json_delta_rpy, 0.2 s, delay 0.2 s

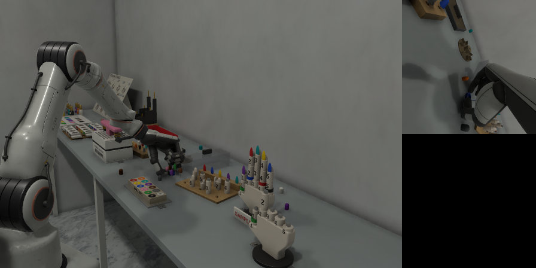R 697 50 3, -8 -50 -86, 97 -24 5, 6, tips 24 46 154, 26 86 157, 9 61 105, -14 57 94, -30 56 84. Base. Camera -328 -705 508, 82 50 -26, 53 -85 2

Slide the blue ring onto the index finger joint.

{"arm": {"grip": 0.02, "thumb": {"thumb_x": 0.9, "thumb_y": 2.3, "thumb_z": -0.5}, "index": {"index_x": 1.4, "index_y": -2.3, "index_z": -1.7}, "middle": {"middle_x": 0.2, "middle_y": -0.2, "middle_z": -5.0}, "ring": {"ring_x": 0.1, "ring_y": -0.8, "ring_z": -3.8}, "little": {"little_x": -0.4, "little_y": 0.0, "little_z": -3.0}}}
